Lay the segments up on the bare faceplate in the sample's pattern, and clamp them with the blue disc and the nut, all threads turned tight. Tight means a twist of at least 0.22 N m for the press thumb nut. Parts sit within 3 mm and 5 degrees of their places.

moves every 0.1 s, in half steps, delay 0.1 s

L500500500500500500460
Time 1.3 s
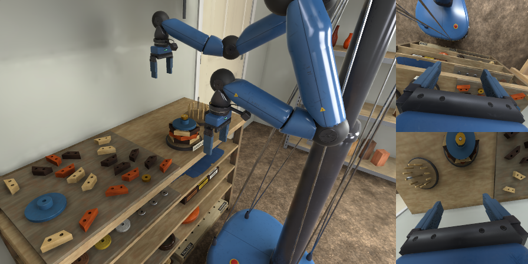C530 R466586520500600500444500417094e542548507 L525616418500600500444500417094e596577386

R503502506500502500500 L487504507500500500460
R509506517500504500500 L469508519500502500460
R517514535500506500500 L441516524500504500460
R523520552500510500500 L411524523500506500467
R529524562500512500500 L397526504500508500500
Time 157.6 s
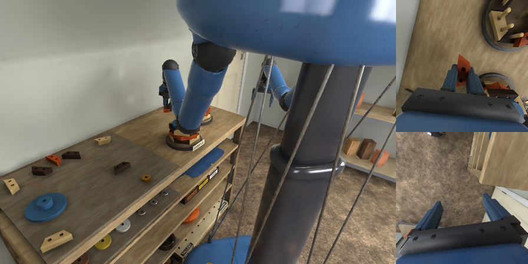C530 R605637569500600500404500528094e615600492 L478633538495599515595509470025e502608459

L574496592491494492500
L571498590487494495500
L561502576484494496500
L546504556486496497500
L524504530492498498500
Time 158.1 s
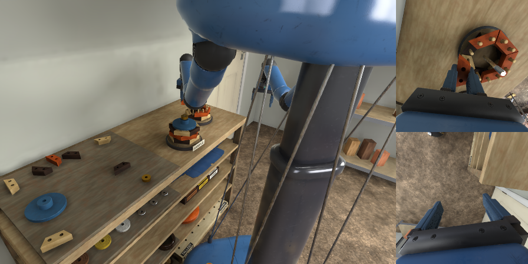C530 R606637569500600500404500528094e615600492 L496634559499600502597501474025e507589481

L505500507
hold
hold
hold
hold
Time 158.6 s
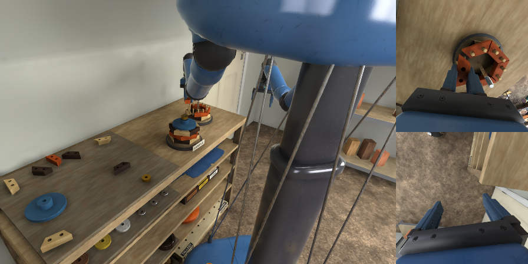C530 R605637569500600500404500528094e615600492 L498634561500600500597500475025e507587482

hold
L502500497
L506502494
L505506496
L501508498
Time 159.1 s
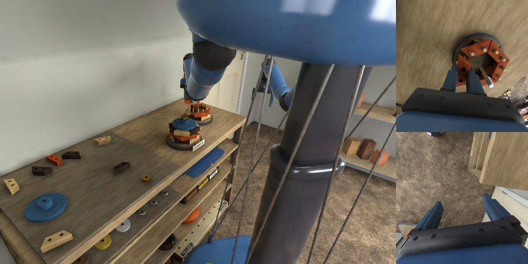C530 R606637569500600500404500528094e615600492 L498635560500600500597500475025e508588482

L501510498
L500512500
L500514500
L500520500
L499534497499500497500
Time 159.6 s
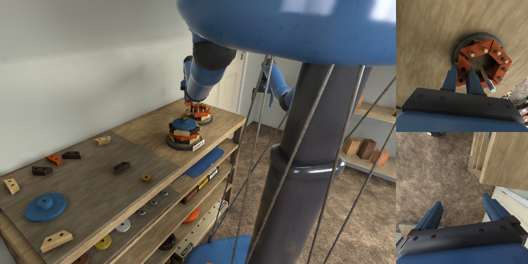C530 R606637569500600500404500528094e615600492 L498638560500600500597500474025e508588481

L498542499498500495500
L498536499498500495500
L497524501
L497510501
hold
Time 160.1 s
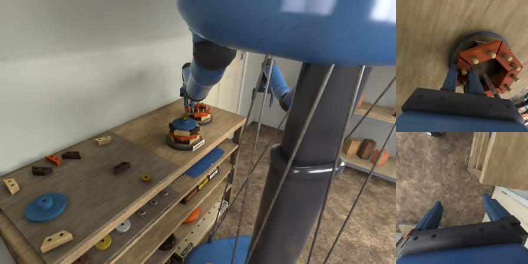C530 R606637569500600500404500528094e615600492 L498647560503600499597496474025e507588482

hold
L498500499500500500517
hold
hold
hold
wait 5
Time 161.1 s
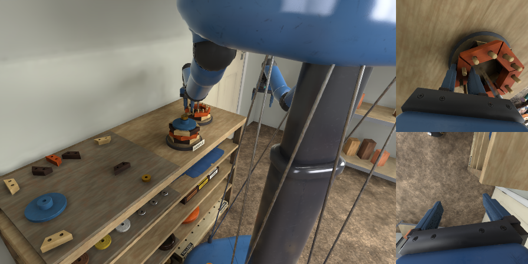C530 R605637569500600500404500528094e614600492 L498647560503600499597497474042e507588481

hold
L500494500502500501500
L499474502503500502500
L496452500505502503500
L478444483506508506500
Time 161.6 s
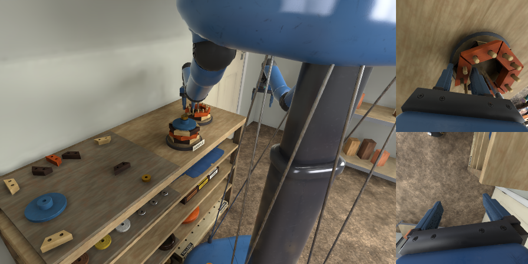C530 R606637569500600500404500528094e615600492 L498642560502600501596499474042e507589480

L455448461506516506500
L434470438506526506500
L416492421503532506503
L410504415502534508500
L408506414501536510500
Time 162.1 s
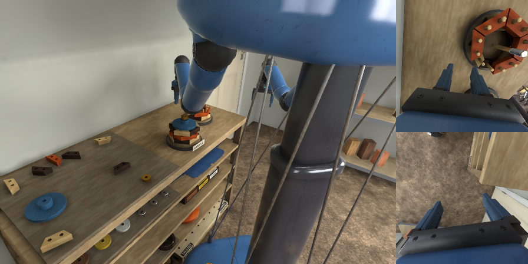C530 R606637569500600500404500528094e615600492 L481634546497600507589506454042e501603466

L408508414500536512500
L410508415500536512500
L411508413497534510500
L411508413494534510500
L410508415491534511500
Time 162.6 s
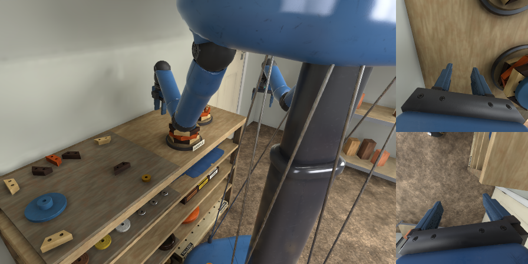C530 R606637569500600500404500528094e615600492 L453637520490599509564514425045e494612450

L410508415491534511500
L412508416491534508500
L413508414489534508500
L413506414488536505500
L413508414489536503500
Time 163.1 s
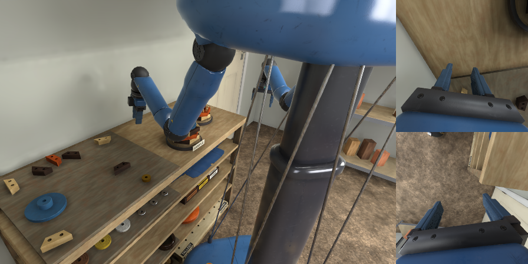C530 R606637569500600500404500528094e615600492 L428639496485599505535510407045e487614440

L413508414490534501500
L413508414490534501500
L415506415490536501500
L415506415491536500500
L415508415494534499500
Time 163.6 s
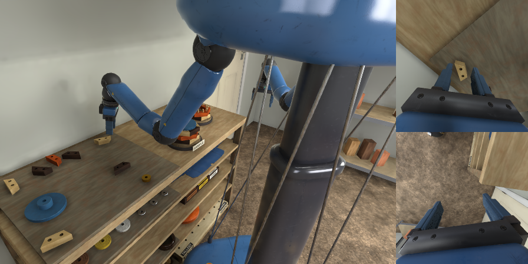C530 R606637569500600500404500528094e615600492 L404641472486599501502501400045e476612433

L414508417497536498500
L414506417498536499500
L412506416500536504500
L414506417500536504500
L414506420500534504500
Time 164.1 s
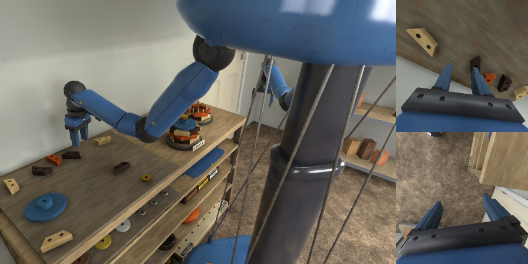C530 R605637569500600500404500528094e615600492 L379644449486599505468500405045e462605425

L428506432503528504500
L446508449501522503500
L469504473501514503500
L491500492499504502500
hold
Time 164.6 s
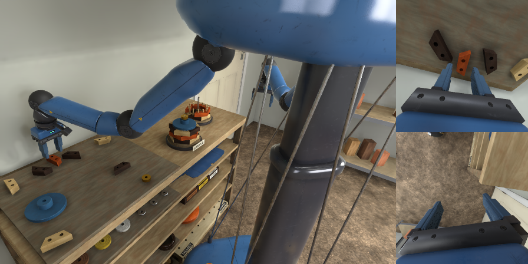C530 R605637569500600500404500528094e615600492 L367645437486599508452500412045e453598419

hold
hold
hold
hold
L489502503500500500460
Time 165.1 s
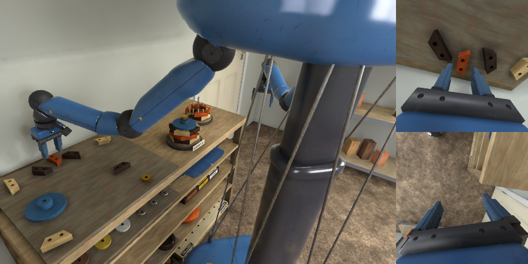C530 R605637569500600500404500528094e615600492 L367645437486599508452500412045e453599420

L480506507500500500460
L484514507502500501460
L496520503502500501460
L500512500500500500500
L500504500
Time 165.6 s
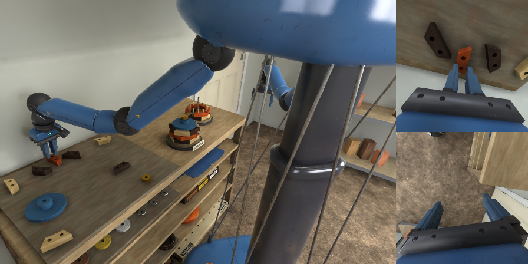C530 R605637569500600500404500528094e615600492 L364649438486599508452500412000e451596420

L500506500
L501512498
L498508492
L496506486
L495506488
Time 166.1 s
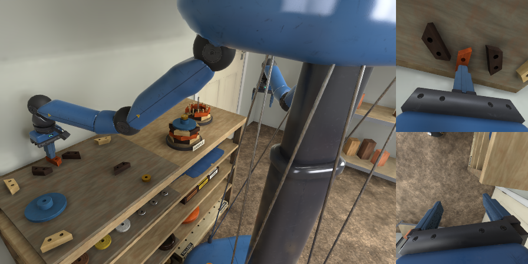C530 R606637569500600500404500528094e615600492 L364650438485599508452500412000e451596420

L497504494
L499494497
L502482497500500500540
L511476497500500500540
L518478496500500500540
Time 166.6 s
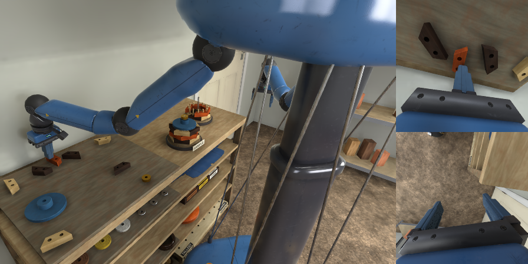C530 R605637569500600500404500528094e614600492 L364647436486599508452500412000e451597419

L515488497500500500540
L505496498500500500531
hold
hold
hold
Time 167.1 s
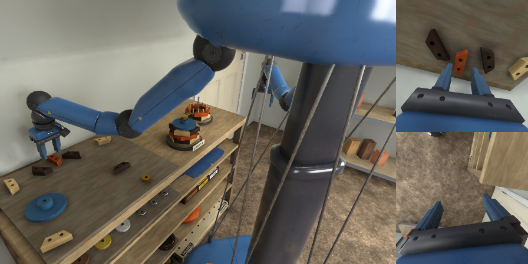C530 R605637569500600500404500528094e615600492 L366646436486599508452500412044e453598419

hold
hold
hold
L493504508500500500460
L487508515500500500460
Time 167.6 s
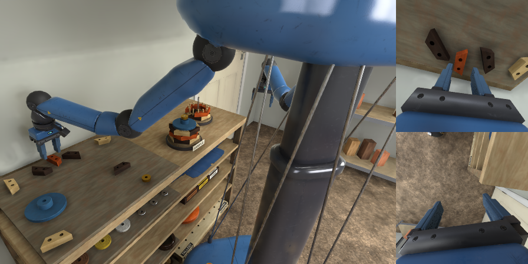C530 R606637569500600500404500528094e615600492 L365646437485599508452500412044e452597419

L490514513500500500460
L497518505
L500512500500500500468
hold
L500506500
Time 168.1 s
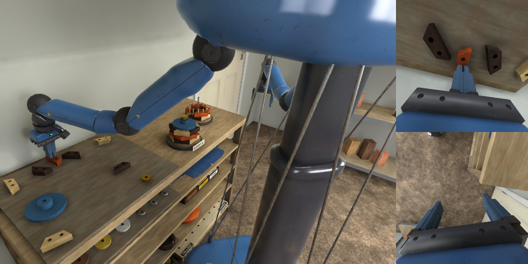C530 R605637569500600500404500528094e615600492 L364649438486599508452500412000e451596420

L498512499
L494510494
L490506490
hold
L496504495
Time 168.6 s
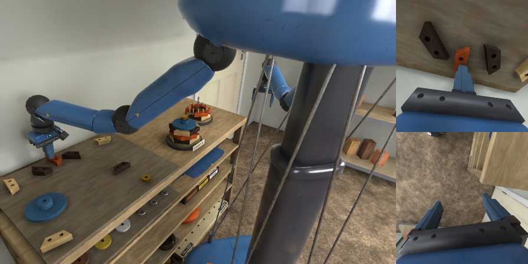C530 R606637569500600500404500528094e615600492 L363650437486599508452500412000e450595420

L498494499
L501484498499500502540
L511476497499500502540
L519478495500500500540
L514488496500500500540
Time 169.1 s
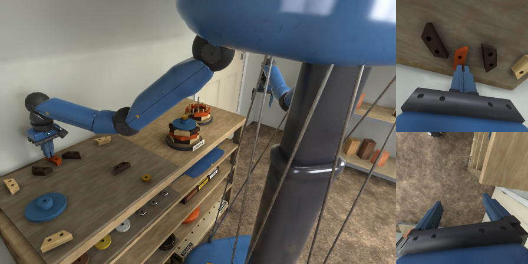C530 R605637569500600500404500528094e614600492 L365646436485599508452500412026e452597419

hold
L500500500
hold
hold
hold
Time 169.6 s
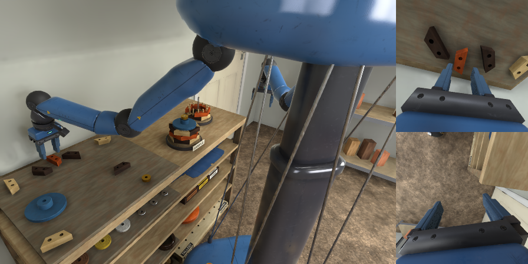C530 R605637569500600500404500528094e615600492 L365646436485599508452500412044e452597419

hold
hold
L497498505496500491497
L495496513492500482500
L494494515490500481500
L495496513491500483500
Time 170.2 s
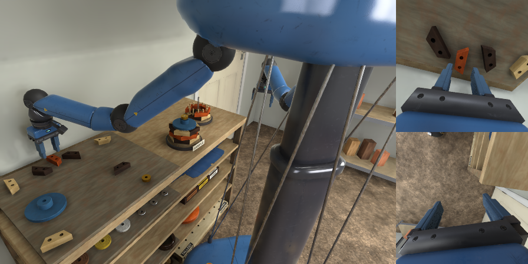C530 R606637569500600500404500528094e615600492 L364645438494600504452500412041e445589422

L497496505494500490500
hold
hold
hold
hold
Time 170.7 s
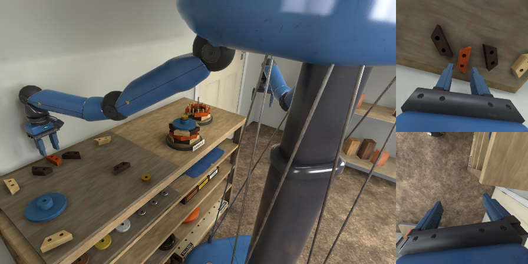C530 R606637569500600500404500528094e615600492 L364645439500600500452500412041e442584424

hold
hold
L500512500
L500526500
L500534500
L500534500
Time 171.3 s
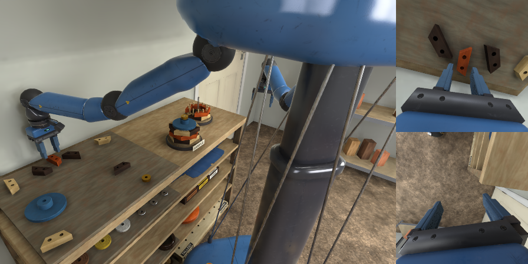C530 R606637569500600500404500528094e615600492 L364651439500600500452500412041e442584424

L500532500
L500526500
L500514500
hold
hold
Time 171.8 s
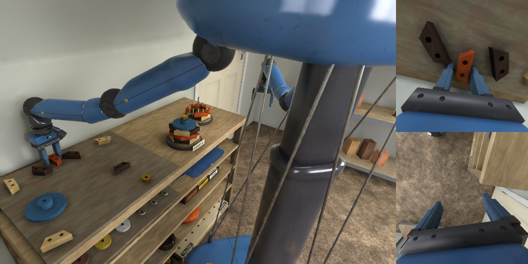C530 R606637569500600500404500528094e615600492 L364655439500600500452500412041e441582424

L500500500500500500460
hold
L500498500
hold
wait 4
L500484500
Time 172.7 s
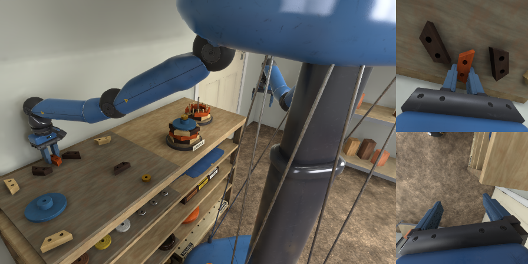C530 R605637569500600500404500528094e615600492 L364655439500600500452500412025e441582424

L501468498
L510458490500502500500
L519456479500504500500
L535472458500506500500
L550490441500508500500
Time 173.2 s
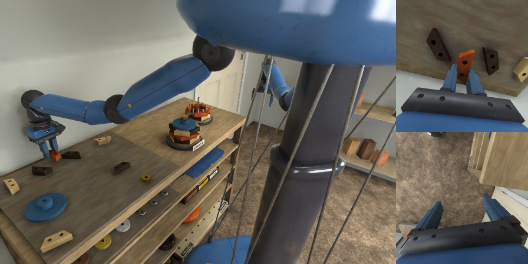C530 R606637569500600500404500528094e615600492 L368646434499600500449500414025e447591421

L556498433500510500500
L555500435499510497500
L546512448499506497500
L531526462500504500500
L516532479
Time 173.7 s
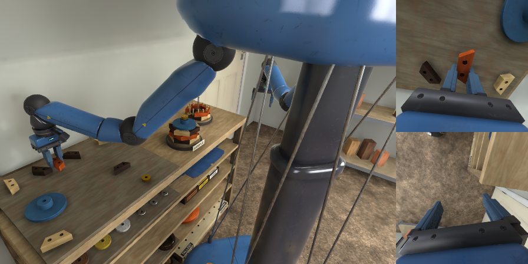C530 R606637569500600500404500528094e615600492 L380647420500600500444500417025e459604413

L506530494
L501528498498500499500
L500526500500500500516
L500514500
L501504498500500500500
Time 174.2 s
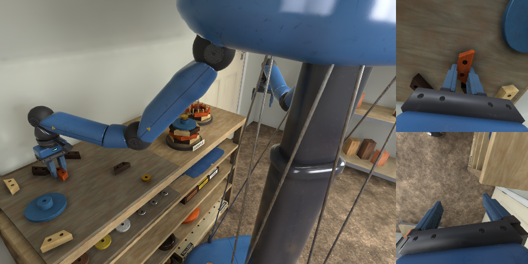C530 R605637569500600500404500528094e615600492 L381655418500600500443500418025e461606413

hold
hold
hold
L500486500
L500474500
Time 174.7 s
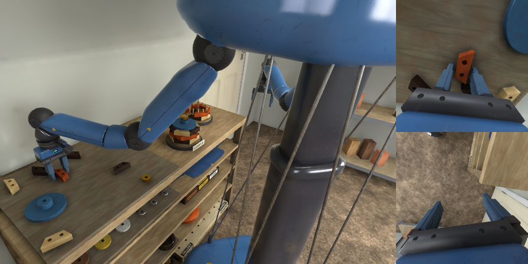C530 R605637569500600500404500528094e615600492 L381654418500600500443500418041e461606413

L500466500
L501464498
L511472492
L521482487
L515492490
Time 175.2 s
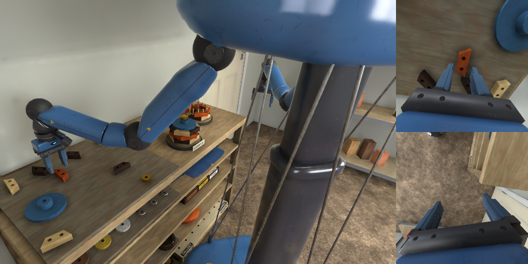C530 R605637569500600500404500528094e615600492 L384646417500600500443500418041e461606412

hold
hold
L500500500
hold
hold
hold
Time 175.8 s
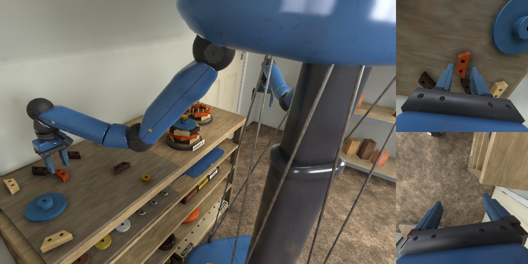C530 R605637569500600500404500528094e615600492 L384646416500600500443500418041e462606412

L500492500505500507503
L500488500510500515500
L502496501513500519500
L502502501512502516500
L501502498506502510500
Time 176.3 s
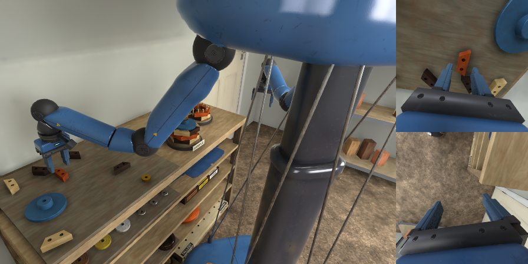C530 R606637569500600500404500528094e615600492 L384645416488599509443500418044e468611410

L498500499503500504500
hold
L500500500
hold
hold
hold
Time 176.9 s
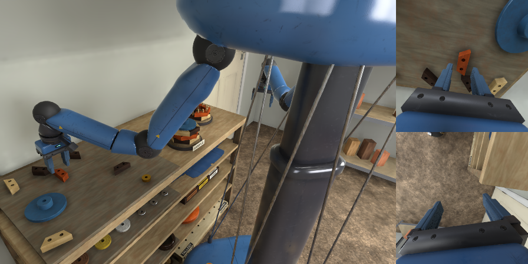C530 R606637569500600500404500528094e615600492 L384645416486599510443500418044e469611410

L500514500
L500528500
L502532501
L500530500
L500528500
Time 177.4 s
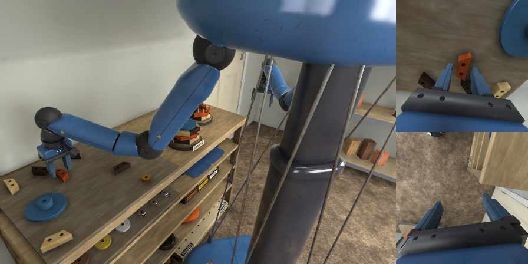C530 R605637569500600500404500528094e615600492 L384653416487599510443500418044e470612410

L500522500
L500512500
hold
hold
L501498498500498500460
L501498498500498500460
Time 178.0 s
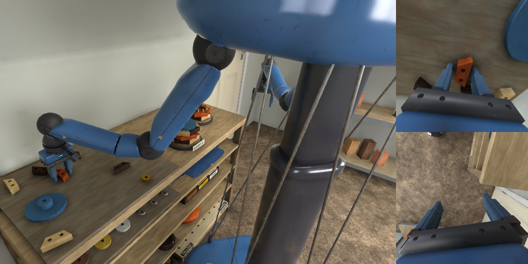C530 R606637569500600500404500528094e615600492 L384655416486599510443500418044e471612410

L500498500500500500460
hold
L500500500500500500470
hold
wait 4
L500476500
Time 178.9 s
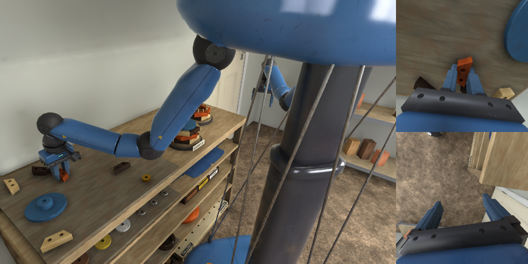C530 R606637569500600500404500528094e615600492 L384655416486599510443500418025e471612410

L503450504
L518438524
L539440549500502500500
L556460571500504500500
L568482587500504500500
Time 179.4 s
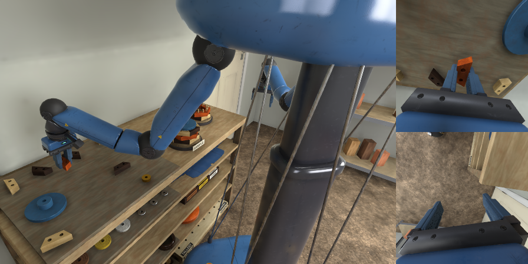C530 R605637569500600500404500528094e615600492 L390642424486598510442500418025e474614413

L573492594501504503500
L572492596502504505500
L569490597504504505500
L567490597506504506500
L566492599506504506500
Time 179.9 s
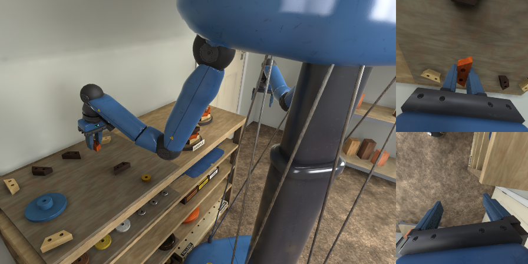C530 R606637569500600500404500528094e615600492 L410639450482598511439498420025e488619420

L567492602
L569492601504504500500
L571490598
L571490598504504500500
L571490598504504500500
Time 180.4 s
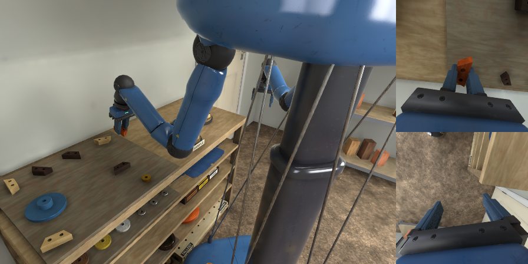C530 R605637569500600500404500528094e615600492 L430636478480597515437499422025e495620427

L575490595505504498500
L579492593504504497500
L581492589504504497500
L582492587504504497500
L583492586502504497500
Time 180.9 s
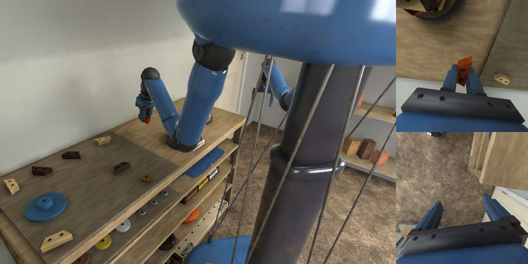C530 R605637569500600500404500528094e615600492 L452634503481596519435502424025e500619436

L583492586502504497500
L583492586499504497500
L584494584497504496500
L587496581497504496500
L588498580496504495500
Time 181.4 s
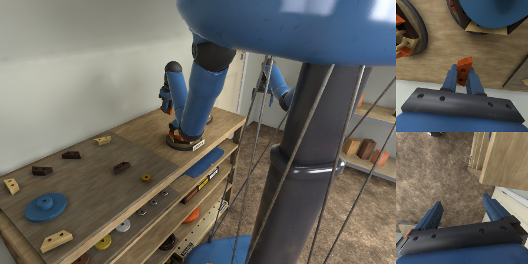C530 R605637569500600500404500528094e615600492 L478632529485597518432503427025e505614451

L590498576496504495500
L589500571495504497500
L577504559494504499500
L557506546494502499500
L530504524497500498500
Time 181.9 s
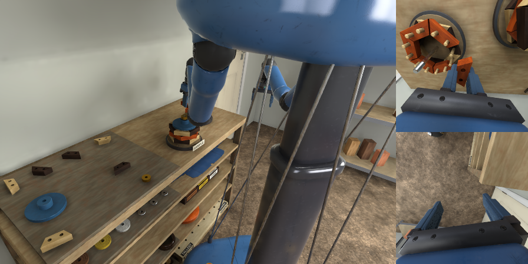C530 R606637569500600500404500528094e615600492 L499633546487598513430500429025e512605466

hold
L498498499
hold
hold
hold
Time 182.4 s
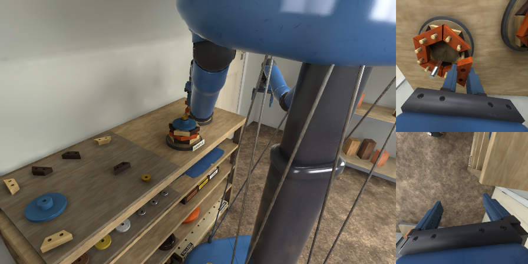C530 R605637569500600500404500528094e615600492 L501633548488599512430500429025e513604466

hold
L503506499
L503512499499502497500
L503512499
L501512498
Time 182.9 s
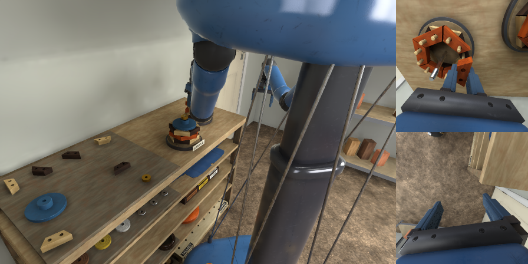C530 R606637569500600500404500528094e615600492 L502635548489599511429500429025e513604466

L501516498
L500520500
L498532499503500499500
L499542497505500496500
L499536497
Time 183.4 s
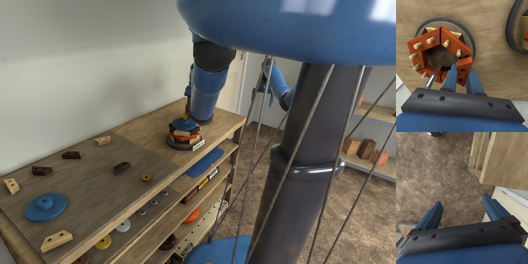C530 R606637569500600500404500528094e615600492 L502643548491599513429503429025e513607463

L498524499
L498512499
hold
hold
L499502497500500500517
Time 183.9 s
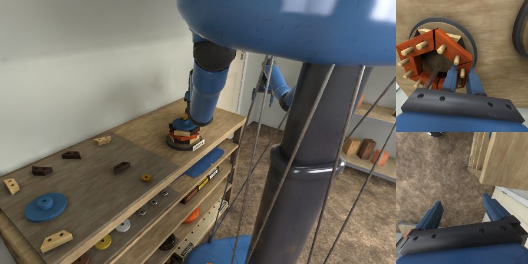C530 R606637569500600500404500528094e615600492 L502646548491599514429503429025e512607462

hold
hold
hold
hold
hold
L500484500
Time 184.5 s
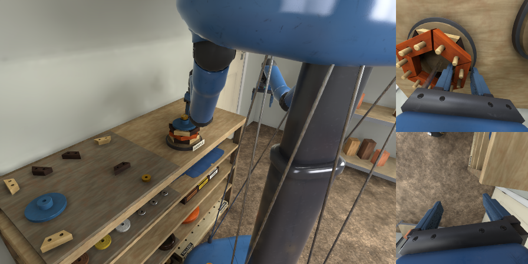C530 R605637569500600500404500528094e615600492 L501647547491599514429503429042e512608462

L500460500497500501500
L485446494496498503500
L462444481496496503500
L434458467497492501500
L407480457498488499500
